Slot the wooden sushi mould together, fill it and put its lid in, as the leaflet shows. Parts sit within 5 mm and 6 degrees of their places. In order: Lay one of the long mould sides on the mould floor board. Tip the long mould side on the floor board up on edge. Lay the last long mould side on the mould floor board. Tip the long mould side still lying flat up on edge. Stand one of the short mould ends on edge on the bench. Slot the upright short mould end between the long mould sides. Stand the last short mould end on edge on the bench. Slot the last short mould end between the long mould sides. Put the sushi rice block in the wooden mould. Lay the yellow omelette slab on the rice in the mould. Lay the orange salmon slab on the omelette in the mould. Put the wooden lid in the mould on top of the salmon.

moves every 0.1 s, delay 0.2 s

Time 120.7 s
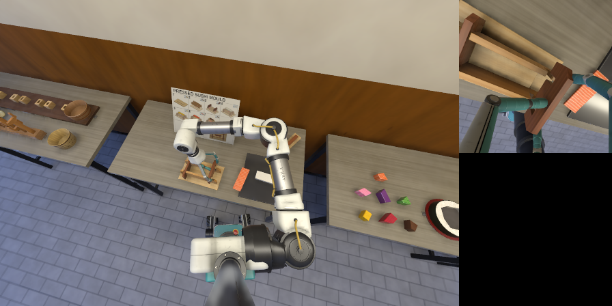C565 R472726332522597493593477471082t500516688i553533699m448534699e544640337

hold
hold
hold
R499500499
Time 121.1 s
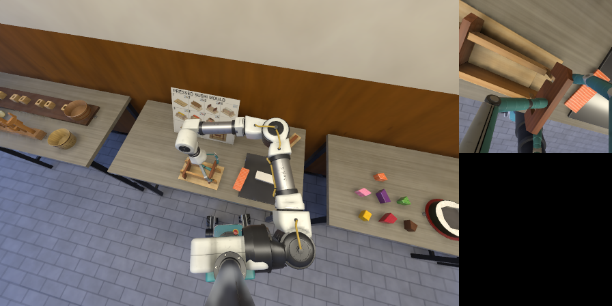C565 R472726332521597493593478471082t500516688i553533699m448534699e544641338

R499502499
R499503499
R499504499
R499505499
R499506498
R499506498
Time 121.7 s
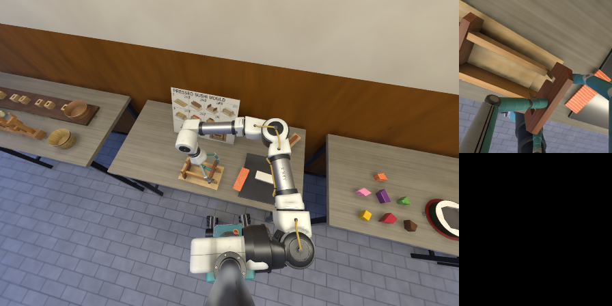C565 R472727332521597493593478471082t500516688i553533699m448534699e544641338

R499506499
R499507499
R499507499
R499508499
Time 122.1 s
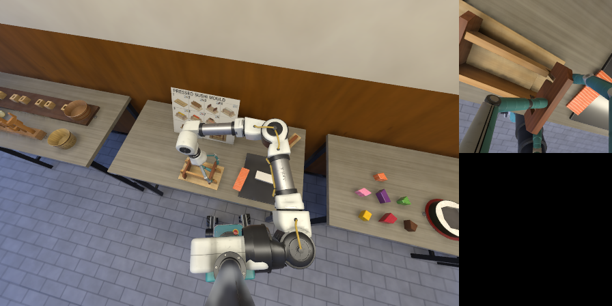C565 R472729332521597493593478471082t500516688i553533699m448534699e544643338

R499507499
R500507499
R500507499
R500508499
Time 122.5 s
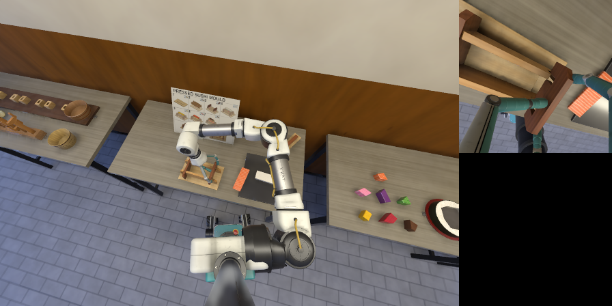C565 R472731332521597492593477471082t500516688i553533699m447534699e544644338

R499508499e499501500
R499508499
R499507499
R500507499
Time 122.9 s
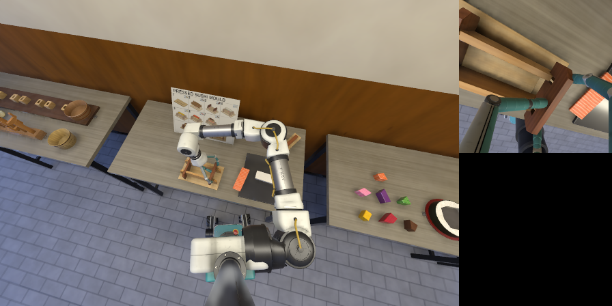C565 R472734332521597492593477471082t500516688i553533699m447534699e543645338

R500507498
R500508498
R500509498500499500500i499495500m500495500
R500511499i499492500m500491500
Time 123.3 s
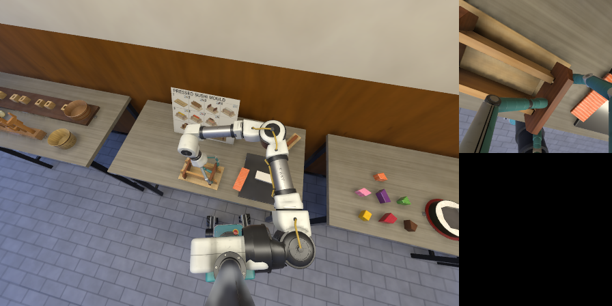C565 R472736332521597493593477471082t500517688i553534699m448534699e543645338

R500510499i498488500m501486500
R500508499i497483500m503483500
R500508498i494481501m506481501
R500508498i492480500m508480501
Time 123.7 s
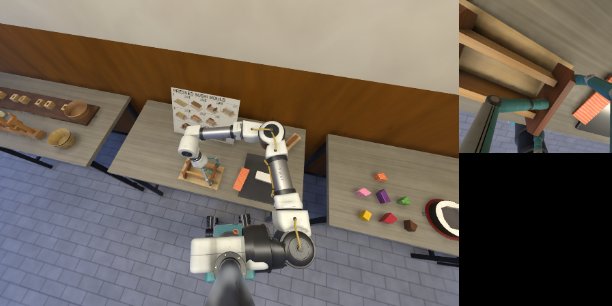C565 R472739332522597492593477472085t500518687i553536699m447536699e543647338

R500508499
R500508499
R499507499
R499507499
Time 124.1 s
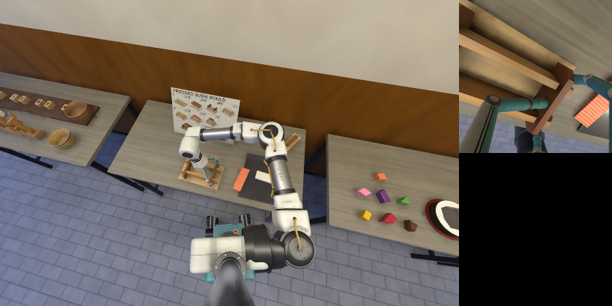C565 R472741332522597493593477472082t500517688i552534699m448534700e543648338

R499506499
hold
hold
Rt500486507i510506500m490506500
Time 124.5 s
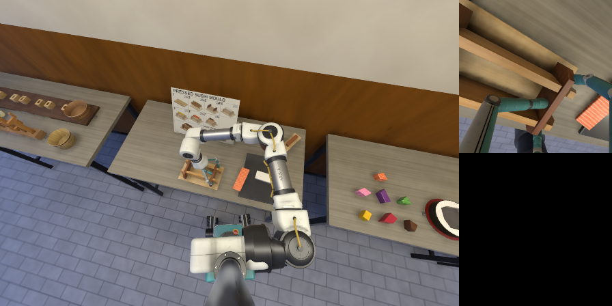C565 R472743332522597492593477472082t500517687i552534699m448534700e542649338

Rt500482509
Ri512507499m488507499
Rt500483507i509505500m490505500
Rt500494503i506501500m493502500
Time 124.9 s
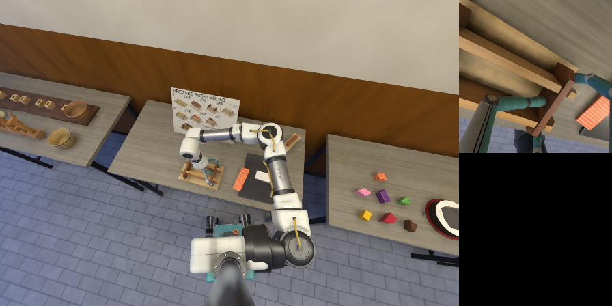C565 R472744332522597492593477472085t500503695i561539699m440539700e542650338

Rt500499501i505500501m494500501
Rt500505499i505500501m494501500
Rt500504499m494501500
Ri505502501m494502500
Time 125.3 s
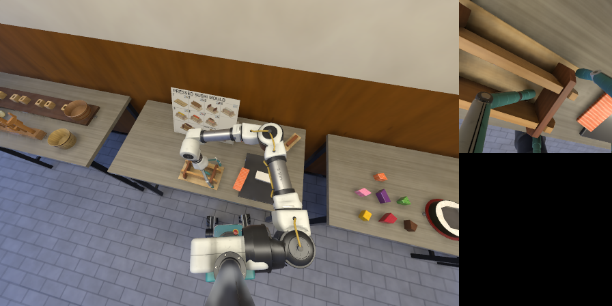C565 R472744332521597493593477472099t500495698i569541700m430542700e542650338

Ri506503500m494503500
Ri506503500
Ri504502499
hold
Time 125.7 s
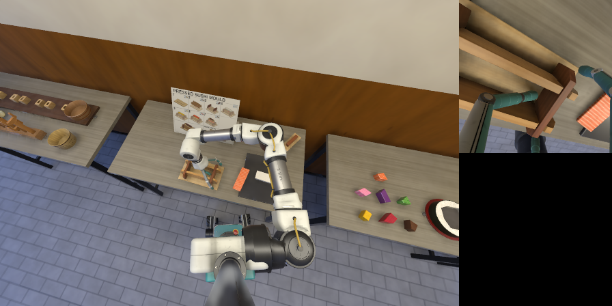C565 R472744332521597493593477472108t500498698i577544700m422545700e542650338

hold
R499489499
R499479499
R499471499
R499471498
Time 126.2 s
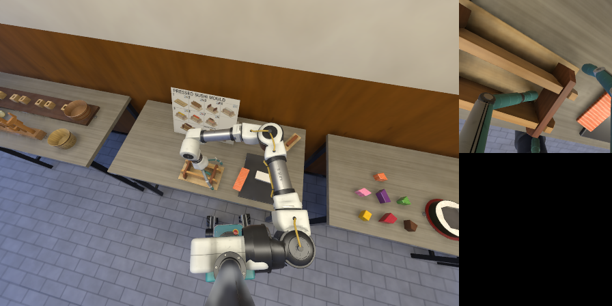C565 R472743332521597493593477472111t500498698i579546699m421546700e543648338

R500479498
R500488499
hold
hold
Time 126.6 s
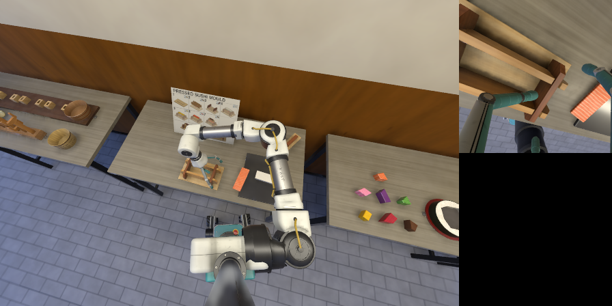C565 R472735332521597493593478472111t500498698i579546699m421546700e544644338

hold
R509493498501505500500t500475503i468481501m532481500
R523487498501512501500t500454502i465480500m535480500
R543478497502522503500t500459501
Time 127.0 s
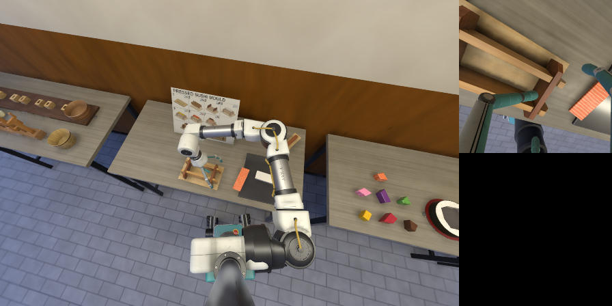C565 R473734332521597493593477471104t500493699i573542701m428542701e544644338

R561473496502531504500t500476499
R574473495503538505500
R582477494503542505500i499499500
R586483493504545504500e606489465
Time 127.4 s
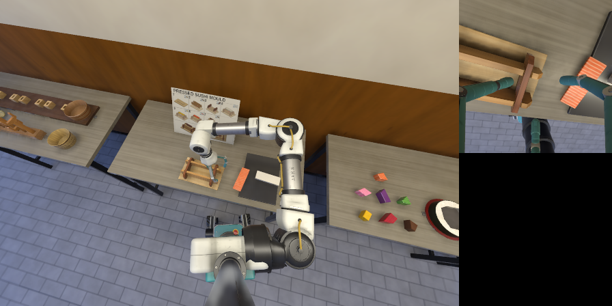C565 R489727331515598490581482445090t500450700i545526699m455526700e566640336

R588490492504546503500
R588495491505547502500
R587499491506547502500
R586506492506546501500
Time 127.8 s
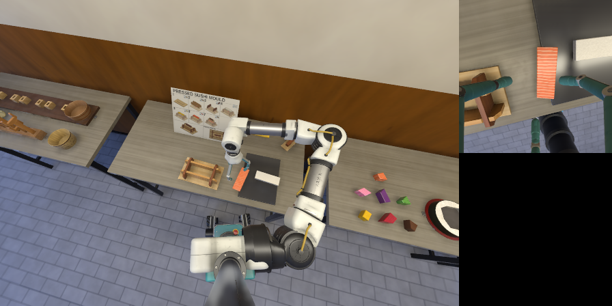C565 R515723329504599490545489412089t500450700i544525700m455526700e599638324

R583514491506545500500e580516425
R577526492505542499500e565520429
R568534493505537499500e551522434
R552534494504528499500
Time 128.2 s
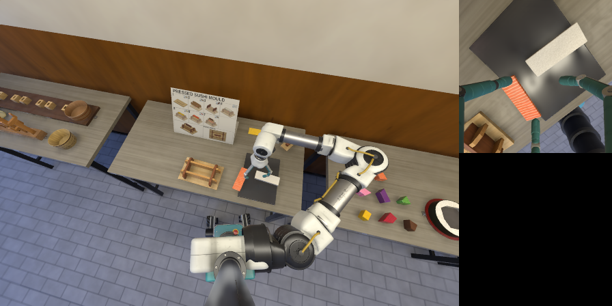C565 R542727328499600496497496400089t500450700i544525700m455526700e625642302

R536529495503520499500
R520519496
R509509498501506499500
R503503499500502499500
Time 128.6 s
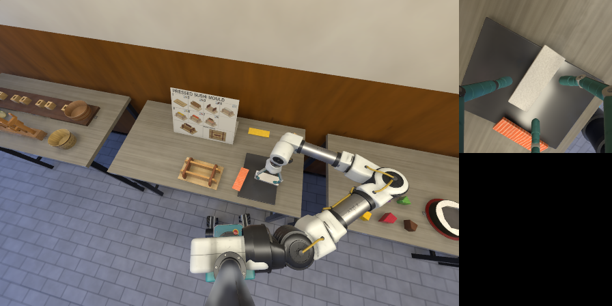C565 R555737327499600500471500404089t500450700i544525700m455526700e634647288

hold
hold
hold
R497509497
R496520494
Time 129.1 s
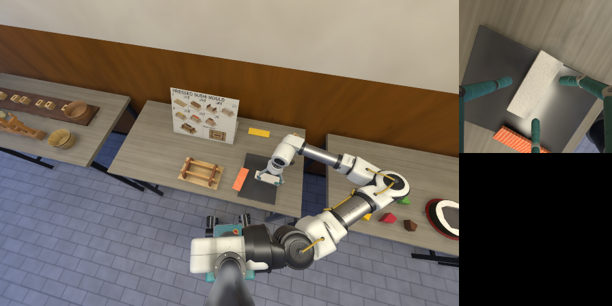C565 R557738327500600500469500405089t500450700i544525700m455526700e634648288

R496527494501500499500
R497527495
R498519497
hold
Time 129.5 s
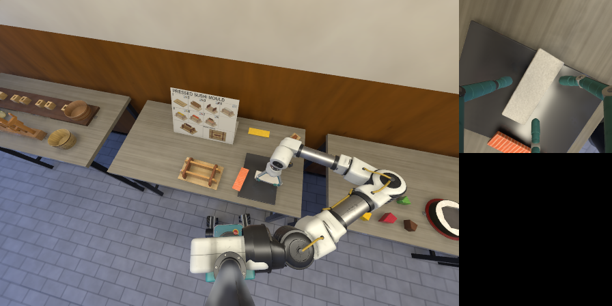C565 R556745325500600500469500405089t500450700i544525700m455526700e634650289

hold
hold
hold
Rt500503500i498499500m502499500
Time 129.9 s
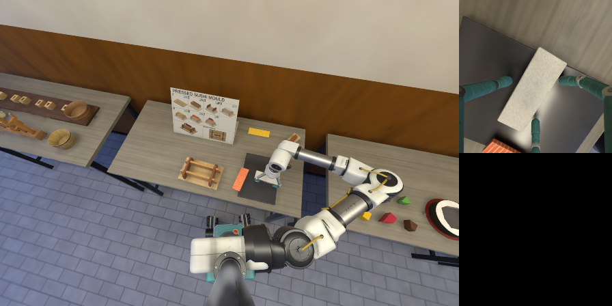C565 R556748325500600501469501405089t500450700i544525700m456526700e633651290

Rt500508500i493496500m507496500
Rt500512500i490494500m510494500
Rt500512500i490494500m510494500
Rt500511500i490494500m511494500
Rt500503499i497498499m503498499
Rt500503499i497497499m502497499
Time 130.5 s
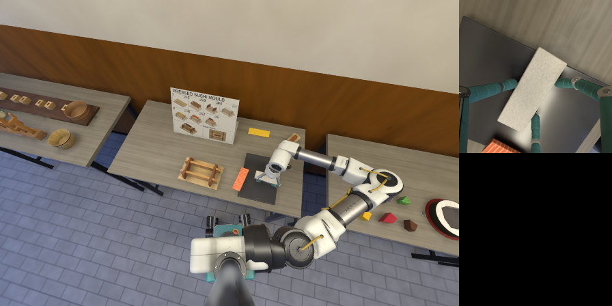C565 R556748325500600501469501405069t500460700i536521700m465521700e633651290

Ri498496499
Rt500506499i496495499m503496499
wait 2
R496487499
R491474500e499489501
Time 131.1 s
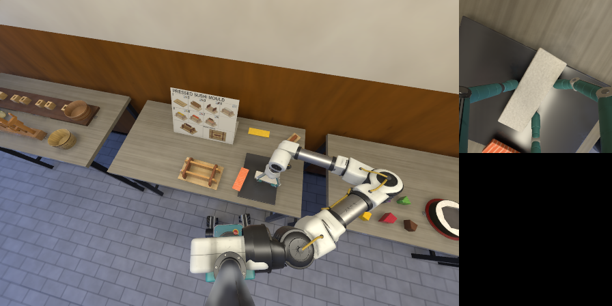C565 R556748325500600501469501405065t500461699i534520699m467520699e633651290

R474460502
R455454504500500500500
R436455505
R424460506
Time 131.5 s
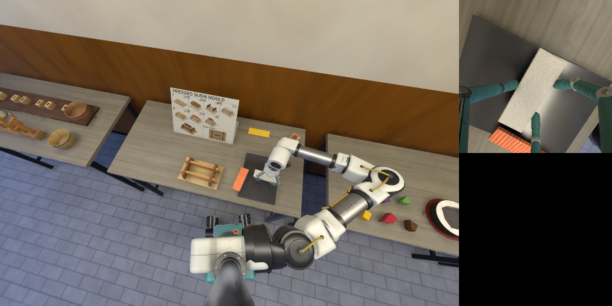C565 R550738326500600501469501405064t500462699i534520699m467519699e630646295

R416469506500499500500e437477564
R413477506e430480561
R411486506e424486557
R410493506e420493550
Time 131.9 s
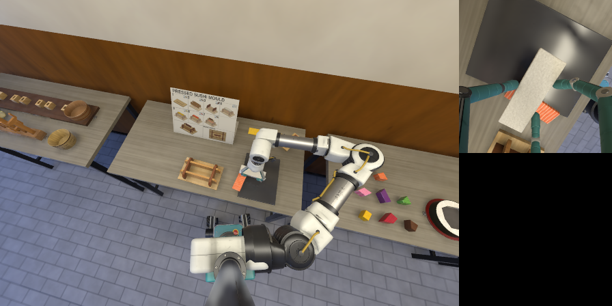C565 R526727328501600501470501405064t500462699i533519699m467519699e610639315

R409497506500499501500e417496544
R409499506e416498536
R410499507500499501500
R410500506
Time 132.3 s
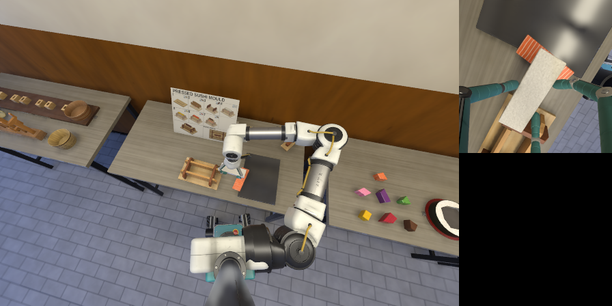C565 R498726330501600500470500405064t500462699i533519699m467519699e583636331

R413503506
R418506505500499501500
R432507504
R449505503
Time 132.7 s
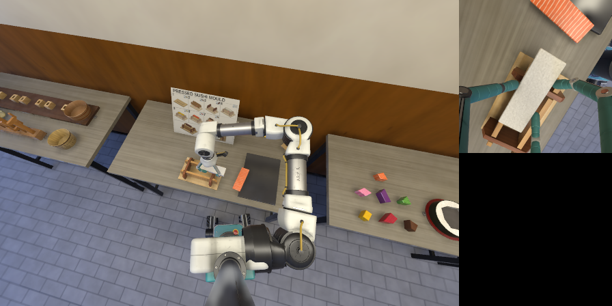C565 R471727333501600500471500404063t500462699i533519699m467519699e557638337

R469503501
hold
hold
hold
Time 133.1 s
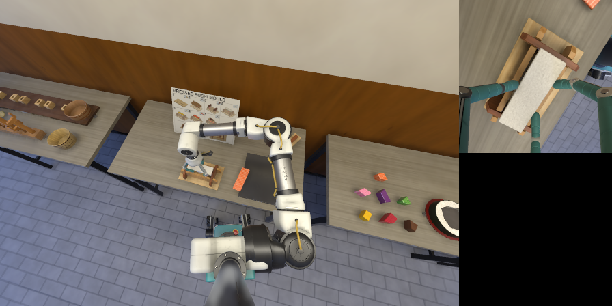C565 R458729334501600499472500404063t500462699i533519699m467519699e545640337

hold
R499504499
R499509499501499499500
R499513498
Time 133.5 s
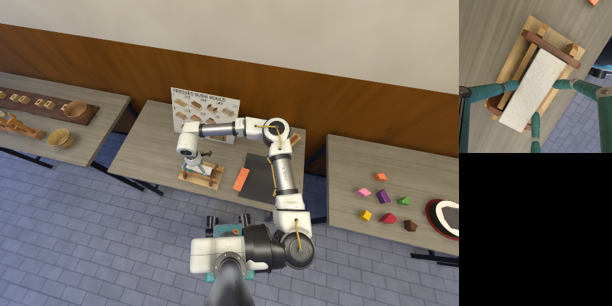C565 R458729334500600500471500404063t500462699i533519699m467519699e545640337

R499512498
R499508498
R500504499
hold
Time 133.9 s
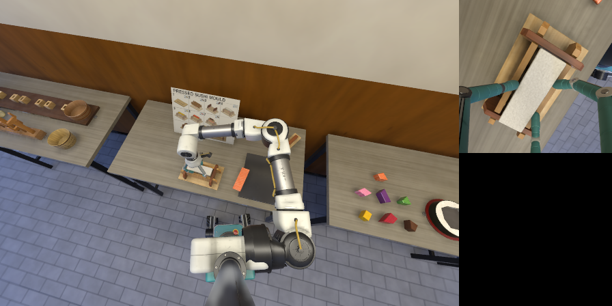C565 R458733333501600500472501404063t500462699i533519699m467519699e544642338

hold
Ri497496500m501497500
hold
Rt500502500i499498500m501499500
Rt500501500i500500499m500501500
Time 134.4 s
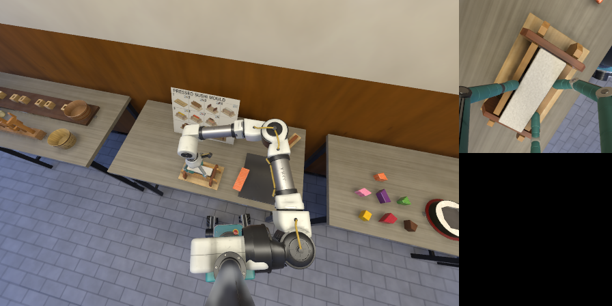C565 R458734334501600500472501404063t500462699i533519699m467519699e544642338

Rt500499500i501501500
Rt500498500i502501500m498501500
Rt500497500i502501500m497501500
Rt500494500i505503500m494503500
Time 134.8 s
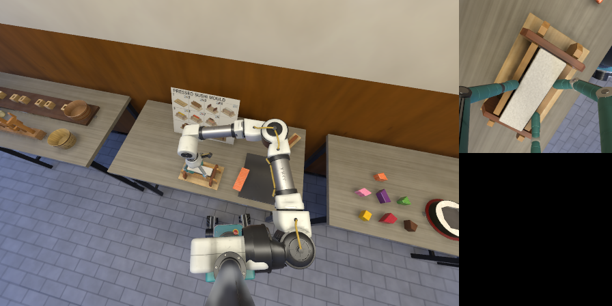C565 R458734334501600500472501404065t500462699i534520699m467520699e544642338

Rt500489500i509505500m490505500
hold
Rm495503500
hold
